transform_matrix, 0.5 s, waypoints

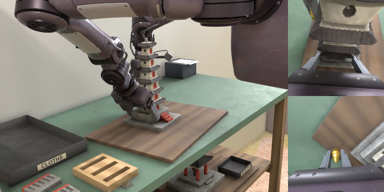R 643 -88 869, 0 1 -100, -88 47 0, 26. L 517 33 868, 15 -55 -82, -96 -27 1, 91. Base. Camera -252 654 1249, 74 -60 -31, -64 -76 -5
right matrix: -0.474 -0.881 0.002 0.643 -0.881 0.474 0.006 -0.088 -0.006 0.001 -1.000 0.869; gripper: 0.026
left matrix: 0.228 -0.961 0.154 0.517 -0.785 -0.275 -0.555 0.033 0.576 0.005 -0.817 0.868; gripper: 0.091
base: 0.000 0.000 0.000

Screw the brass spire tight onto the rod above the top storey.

right matrix: 0.103 -0.995 -0.001 0.605 -0.995 -0.103 0.005 -0.062 -0.005 0.000 -1.000 1.007; gripper: 0.021
left matrix: 0.222 -0.961 0.162 0.516 -0.788 -0.275 -0.551 0.033 0.574 -0.005 -0.819 0.868; gripper: 0.085
